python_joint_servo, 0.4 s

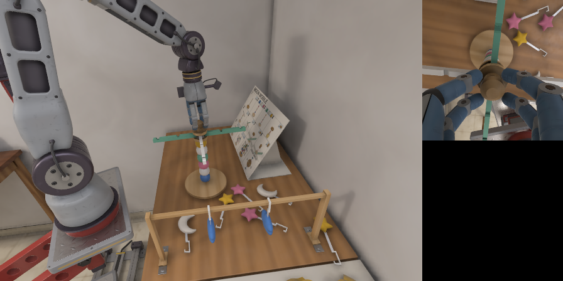R joints -7 5 121 -1 53 110, 695 47 1043, 1 -2 -100, -21 -98 2, 24, tips 18 -20 146, 18 20 146, -18 20 146, -18 -20 146. Torso joints 387. Base. Camera 457 -575 1382, 35 77 -53, 89 -45 -8
arm.servo_j([-0.127, 0.094, 2.113, -0.024, 0.928, 1.921])
arm.gripper.move(0.024)
arm.move_thumb(0.018, -0.020, 0.146)
arm.move_index(0.018, 0.020, 0.146)
arm.move_middle(-0.018, 0.020, 0.146)
arm.move_ring(-0.018, -0.020, 0.146)
torso.move(0.387)
base.move(0.000, 0.000, 0.000)

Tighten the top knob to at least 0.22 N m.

arm.servo_j([-0.123, 0.093, 2.115, -0.016, 0.925, 0.979])
arm.move_thumb(0.018, -0.021, 0.146)
